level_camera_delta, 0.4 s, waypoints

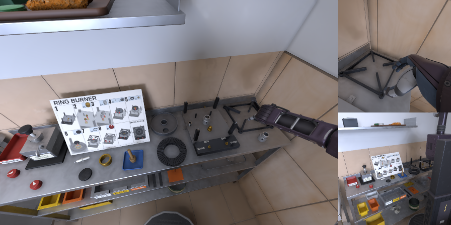R 442 521 436, -9 89 45, 98 0 20, 52, tips 12 7 104, 20 72 105, 5 72 105, -8 34 56, -18 32 50. Base. Camera 676, 0 74 67, 100 0 0

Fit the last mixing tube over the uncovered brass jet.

R595588467501530499501t500500500i500501500m500501500l501500500 B500500500
